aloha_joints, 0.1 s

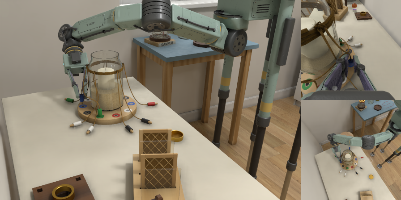R joints -15 114 119 78 93 109 42, 809 2 69, 4 79 -61, 100 -6 -1, 12. Torso joints 583. Base. Camera 965 988 522, -35 -83 -44, -93 38 2
[-0.258, 1.986, 2.084, 1.362, 1.619, 1.906, 0.735, 0.10, 0.583, 0.000, 0.000, 0.000]

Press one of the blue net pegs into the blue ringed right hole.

[-0.280, 1.982, 2.079, 1.366, 1.612, 1.891, 0.753, 0.05, 0.583, 0.000, 0.000, 0.000]
